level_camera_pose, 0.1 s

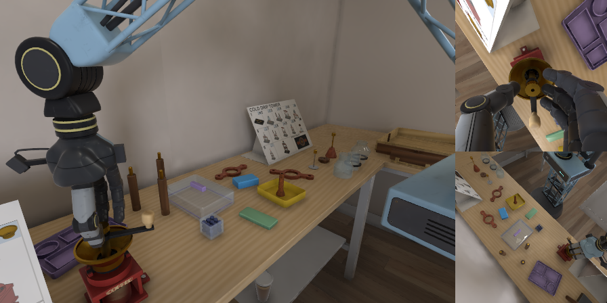R -245 280 386, -1 100 2, -28 -2 96, 38, tips 0 -32 176, 30 29 178, 0 30 178, -30 29 178. Camera 467, 0 34 94, 100 1 0
R439570346499600502472498596038t500500500i500500500m500500500r500500500

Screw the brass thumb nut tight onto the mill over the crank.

R439570347500600500435499576038
